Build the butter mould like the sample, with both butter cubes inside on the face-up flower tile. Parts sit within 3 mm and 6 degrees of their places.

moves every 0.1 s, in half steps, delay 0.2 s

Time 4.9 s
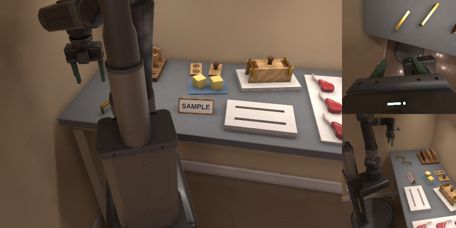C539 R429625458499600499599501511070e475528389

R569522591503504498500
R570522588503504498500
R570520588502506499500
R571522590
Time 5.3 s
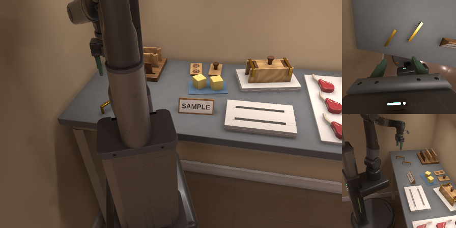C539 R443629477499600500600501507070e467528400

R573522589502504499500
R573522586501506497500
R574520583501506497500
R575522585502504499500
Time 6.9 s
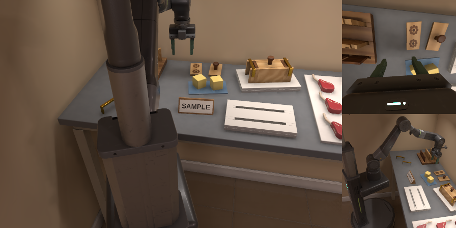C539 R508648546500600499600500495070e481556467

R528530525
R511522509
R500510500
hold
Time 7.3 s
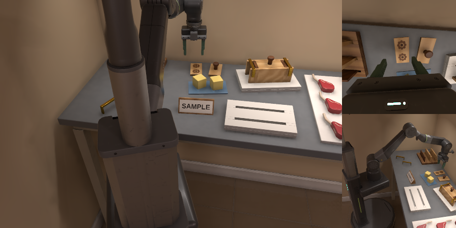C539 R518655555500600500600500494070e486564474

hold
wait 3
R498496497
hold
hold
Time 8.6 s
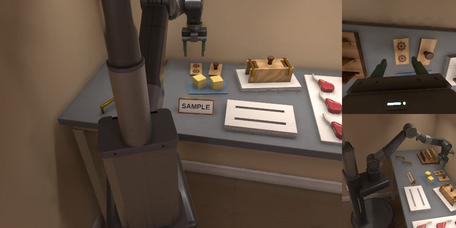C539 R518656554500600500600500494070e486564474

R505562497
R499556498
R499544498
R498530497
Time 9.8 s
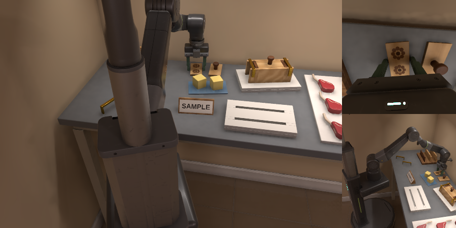C539 R520675554500600500600500494056e488571479

R498498497500500500490
R498498497500500500490
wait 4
R499486498
R501470497
R507446486502498499500
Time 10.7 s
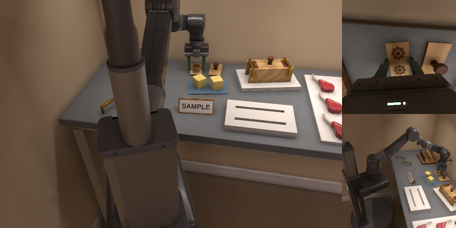C539 R520674554500600500600500494056e488571479

R515430468500492500500
R528430444500484500500
R539442424500476500500
R546456410500468500500
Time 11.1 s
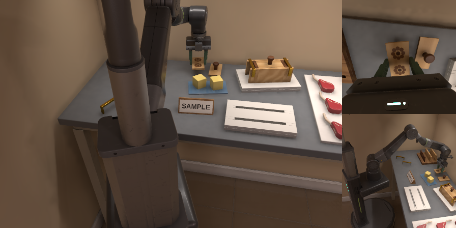C539 R524662548500600500600500500056e489563472

R548470406500464500500
R548482409499462498500
R547488412499462498500
R545492415499462498500
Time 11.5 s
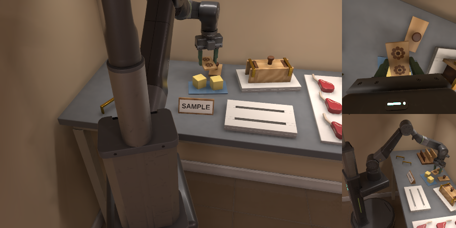C539 R534655529500600500597500525056e493552459

R542494418498462501500
R541496420498462501500
R541496420499462498500
R541496420501460497500
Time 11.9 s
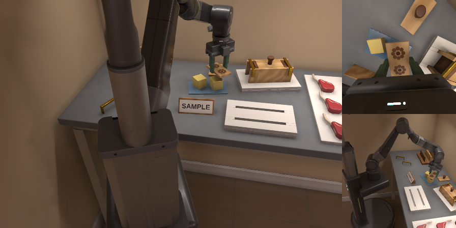C539 R544654512499600500586501551056e496546449

R539496421500460500500
R541496420500462500500
R543496419499462498500
R543496416499462498500
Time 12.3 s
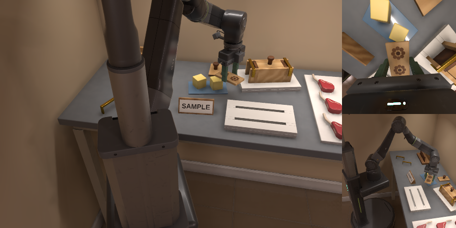C539 R553654495500600500568500574056e499542441

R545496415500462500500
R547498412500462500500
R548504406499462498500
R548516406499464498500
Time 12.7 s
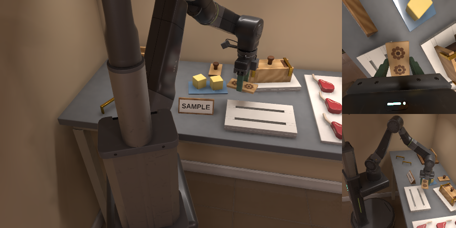C539 R563653477500600500545500590056e503540432

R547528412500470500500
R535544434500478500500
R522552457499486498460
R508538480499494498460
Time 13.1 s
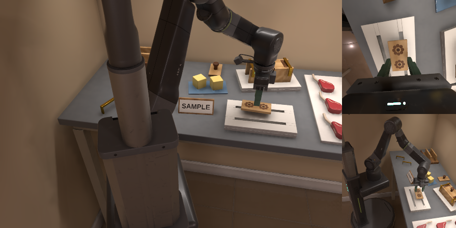C539 R573659460500600501524499597046e510541428

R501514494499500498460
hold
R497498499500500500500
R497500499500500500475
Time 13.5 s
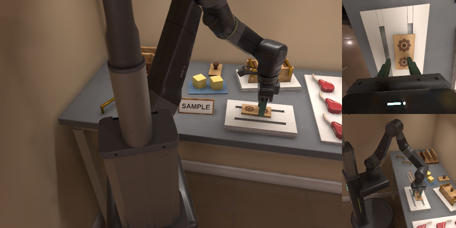C539 R574664457501600500522500598025e513542429

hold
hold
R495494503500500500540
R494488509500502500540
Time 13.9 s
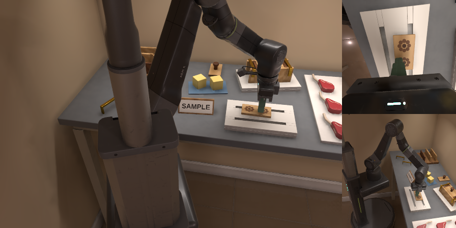C539 R574665457500600500522500598000e513542429

R489480517500506500540
R487478520500506500540
R488480518500504500538
R493486512
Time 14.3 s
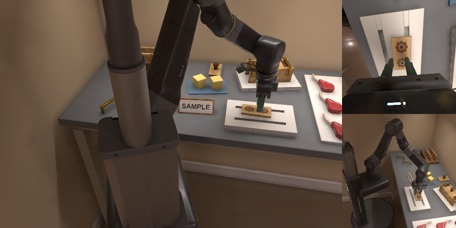C539 R573661460500600500524500597050e510541429

R496494505501502502500
R497498502
hold
hold
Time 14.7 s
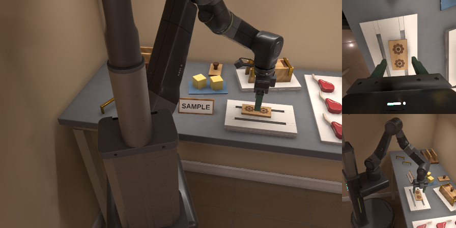C539 R572660462500600500526500597070e509541429

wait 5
R500520500
R500540500501500497500
R499542498
R496528498
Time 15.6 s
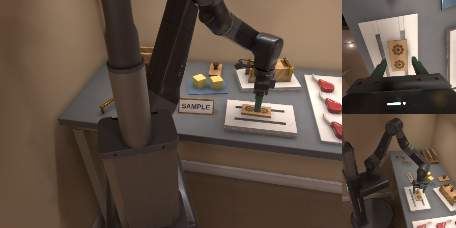C539 R572664462500600500526500597070e511542430

R497516499500500500500
R498510501
hold
R499500498
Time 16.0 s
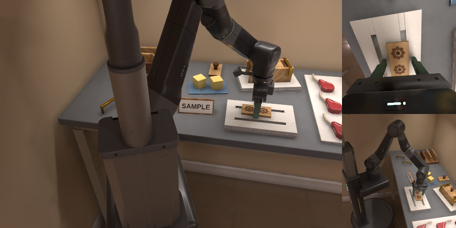C539 R572669462500600500526500597070e513544432

R499498498500500500460
R499498498500500500460
R499500498500500500460
hold
R497498499500500500460
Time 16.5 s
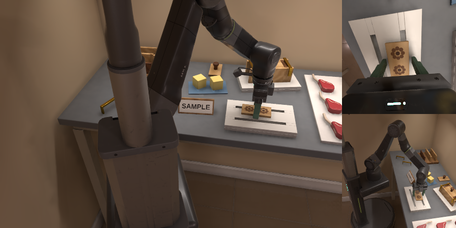C539 R572669462500600500526500597070e513544432

R497498499500500500490
R497498499500500500490
R499498498500500500490
hold
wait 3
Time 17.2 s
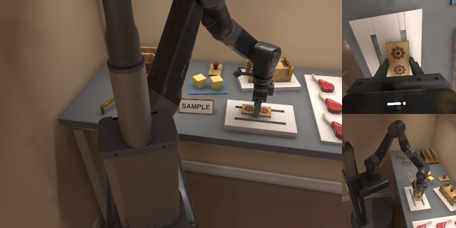C539 R572669462500600500526500597056e513544432

hold
R497492499
R499486498
R503484491500498500500
R507488481500494500500
R509490477502494499500
R509492477500494500500
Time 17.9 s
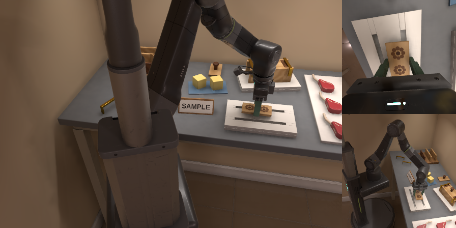C539 R572666461500600500525500597056e513543431

R506500487
R501508494499498498500
R499508498
hold
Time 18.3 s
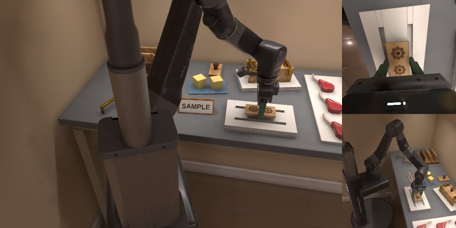C539 R574666457500600500521500598056e514543429

hold
hold
R497504499
R497508499
R499510498
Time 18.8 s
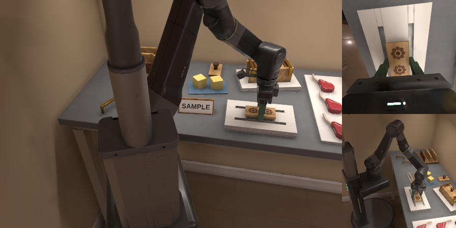C539 R574667457501600500521500598056e514543430

R499506498
hold
R497500499
hold
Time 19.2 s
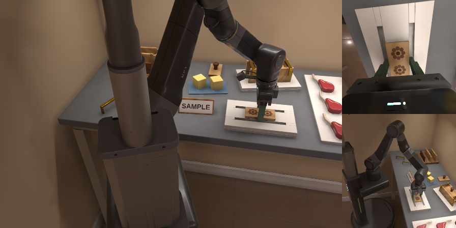C539 R574669457501600500521500598056e515544430

hold
R500500500500500500511
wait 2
R497500499
hold
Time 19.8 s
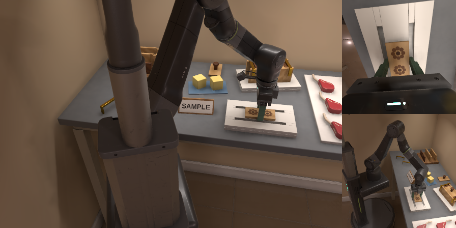C539 R574669457500600500521500598059e515544430

hold
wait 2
R497488499
R497476502
R490462514500498500500
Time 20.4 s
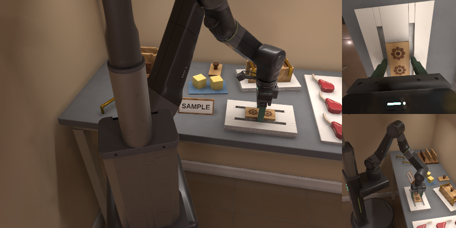C539 R574669457500600500521500598067e514544430

R479452530500494500500
R465456556500490500500
R451468575500486500489
R446478586500480500500
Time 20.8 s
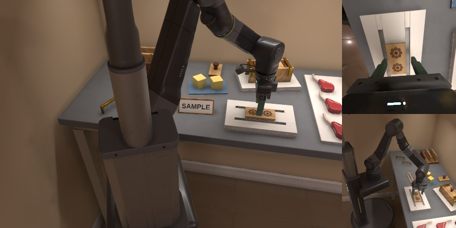C539 R571661462501600500518500598067e508541429

R445482587500478500500
R445482587501478502500
R445482587501476502500
R446482586503476501500
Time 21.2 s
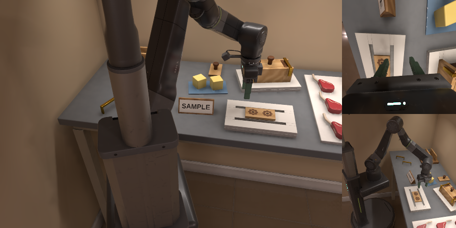C539 R560656480501600499504501600056e502541435

R446482586503478501500
R445482584500480500500
R447488580500482500500
R456500567501486502500
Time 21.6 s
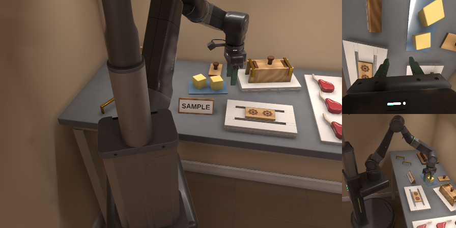C539 R549652499500600500487500599056e496542442

R466510551501490502500
R479516530
R489516512502498499500
R496510501
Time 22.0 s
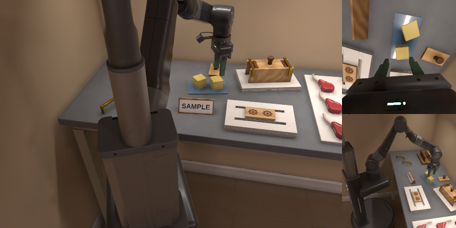C539 R540653512500600500478500598056e494546449

hold
hold
hold
hold
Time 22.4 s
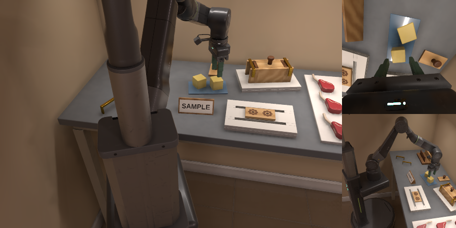C539 R540655513500600500477500597056e494546450

hold
R499496496
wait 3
R499520498
R499540498
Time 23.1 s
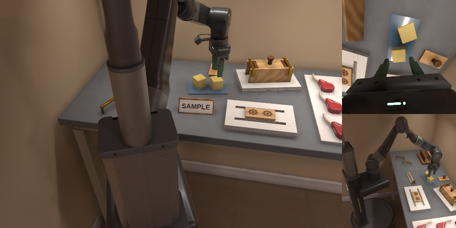C539 R540655513500600500477500597056e494546449

R499552498
R498550497
R498544497
R499532498
